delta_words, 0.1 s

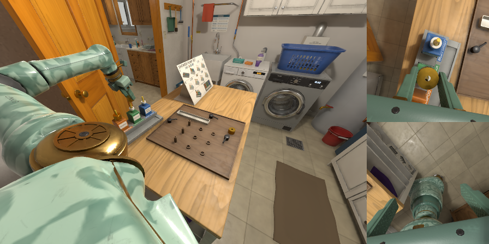R 354 228 22, 0 100 0, 57 0 -82, 110. L -280 300 580, 16 94 30, 87 1 -49, 35. Base. Head 55 39. Camera 488, 0 63 77, 100 0 0

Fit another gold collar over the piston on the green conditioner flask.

R near 1 tipaway 0 L left 5 down 20 near 13 tipaway 0 close 3 B500500500
